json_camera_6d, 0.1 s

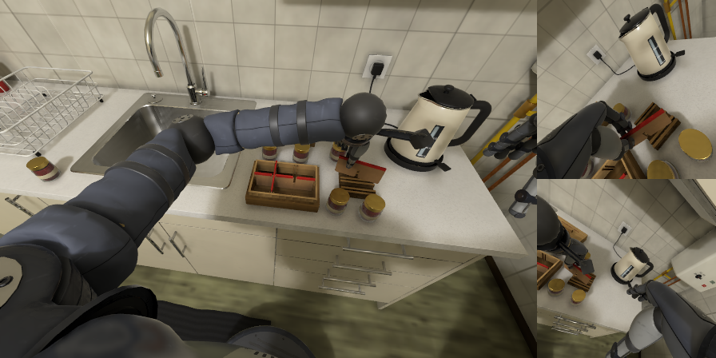R 344 -4 320, 0 65 76, 35 -71 61, 96, tips 15 -12 123, 21 106 124, 4 106 125, -13 107 122, -28 104 102. L 209 -44 564, 1 64 77, -42 70 -58, 0, tips 15 -40 124, 24 -55 125, 7 -55 125, -10 -42 57, -22 -41 52. Camera 533, 0 -65 -76
{"right": {"position": [0.344, -0.004, 0.320], "rotation": [-0.935, -0.271, 0.229, 0.354, -0.712, 0.606], "gripper": 0.096, "thumb": [0.015, -0.012, 0.123], "index": [0.021, 0.106, 0.124], "middle": [0.004, 0.106, 0.125], "ring": [-0.013, 0.107, 0.122], "little": [-0.028, 0.104, 0.102]}, "left": {"position": [0.209, -0.044, 0.564], "rotation": [0.907, 0.320, -0.275, -0.422, 0.696, -0.581], "gripper": 0.000, "thumb": [0.015, -0.040, 0.124], "index": [0.024, -0.055, 0.125], "middle": [0.007, -0.055, 0.125], "ring": [-0.010, -0.042, 0.057], "little": [-0.022, -0.041, 0.052]}}

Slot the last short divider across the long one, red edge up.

{"right": {"position": [0.344, -0.004, 0.320], "rotation": [-0.935, -0.271, 0.230, 0.355, -0.712, 0.605], "gripper": 0.096, "thumb": [0.015, -0.012, 0.123], "index": [0.021, 0.106, 0.124], "middle": [0.004, 0.106, 0.125], "ring": [-0.013, 0.107, 0.122], "little": [-0.028, 0.104, 0.102]}, "left": {"position": [0.193, -0.044, 0.566], "rotation": [0.830, 0.420, -0.369, -0.558, 0.639, -0.529], "gripper": 0.000, "thumb": [0.016, -0.051, 0.121], "index": [0.023, -0.049, 0.123], "middle": [0.006, -0.049, 0.123], "ring": [-0.011, -0.042, 0.057], "little": [-0.021, -0.042, 0.051]}}
